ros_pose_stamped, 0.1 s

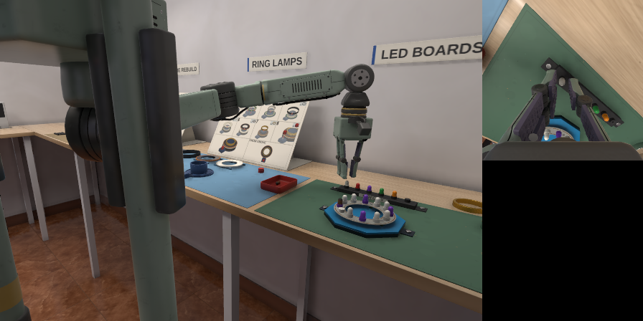R 661 -375 882, 0 0 -100, 31 -95 0, 17. Base. Camera -129 -317 1096, 92 30 -25, 31 -95 0
pose: {position: {x: 0.6606, y: -0.3750, z: 0.8822}, orientation: {x: -0.987, y: -0.159, z: 0.001, w: 0.001}}
gripper: {position: 0.0174}
base: {forward: 0.0000, left: 0.0000, turn_left: 0.000}

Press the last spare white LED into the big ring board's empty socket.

pose: {position: {x: 0.6604, y: -0.3744, z: 0.8781}, orientation: {x: -0.987, y: -0.160, z: -0.001, w: -0.001}}
base: {forward: -0.0002, left: 0.0001, turn_left: 0.000}
